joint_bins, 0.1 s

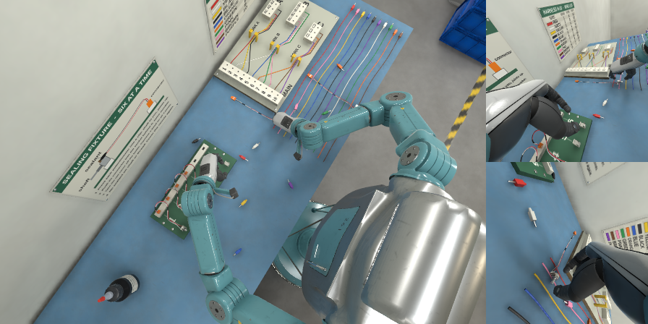R joints 19 49 -43 122 2 -86 47, 419 -320 36, -1 -39 -92, 100 -6 1, 18, tips 15 24 125, 16 70 126, 6 43 74. L joints 59 12 -47 84 61 -74 11, 515 -34 174, -25 -25 -94, -71 71 0, 14, tips 15 -27 124, 15 -67 125, 6 -44 74. Torso joints 330. Base. Camera 369 88 1139, 10 -17 -98, -87 -49 0

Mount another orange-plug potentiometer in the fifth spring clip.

131 120 120 122 114 118 124 48 128 128 128 128 128 128 128 128 128 128 128 128 128 128 128 128 37 128 128 128 128 128 128 128 128 128 128 128 128 128
